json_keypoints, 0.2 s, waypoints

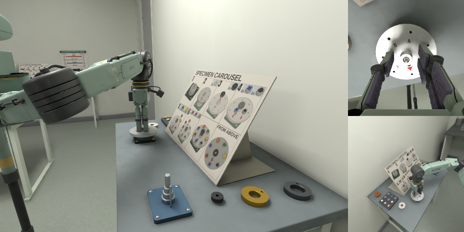R 643 7 60, 0 0 -100, -29 -96 0, 42. Base. Camera 548 -728 308, 28 92 -28, 96 -29 -1
{"arm": {"points": [642.9, 7.1, 179.9, 652.1, 37.0, 59.9, 633.8, -22.5, 59.8]}, "base": [0.0, 0.0, 0.000]}

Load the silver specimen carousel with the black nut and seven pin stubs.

{"arm": {"points": [642.8, 7.2, 190.9, 652.1, 37.0, 70.9, 633.8, -22.5, 70.8]}}
